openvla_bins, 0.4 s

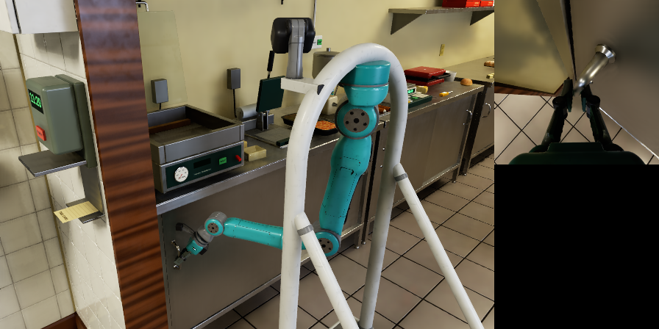R -266 373 1553, -66 66 37, 10 -40 91, 11. Camera 1590, 0 -92 -40

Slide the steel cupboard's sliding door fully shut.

128 128 128 128 128 128 103
